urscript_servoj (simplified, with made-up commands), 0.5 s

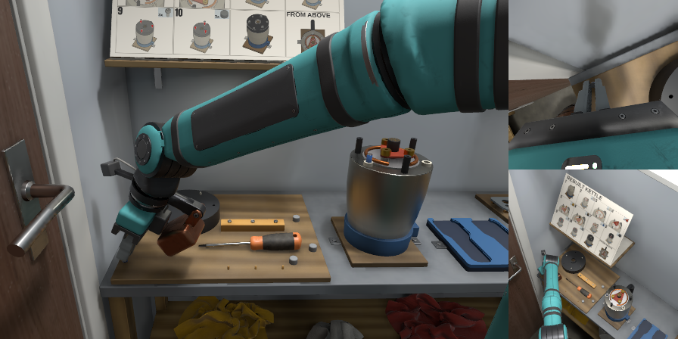R joints -66 -7 124 18 42 138, 250 536 40, -5 42 -91, 99 11 0, 9. Base. Camera -226 185 451, 89 22 -41, 25 -97 3
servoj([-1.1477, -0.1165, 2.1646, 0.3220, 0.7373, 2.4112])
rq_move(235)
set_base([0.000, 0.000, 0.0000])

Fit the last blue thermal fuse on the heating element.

servoj([-1.0379, -0.2270, 2.1653, 0.3345, 0.8731, 2.3286])
rq_move(240)
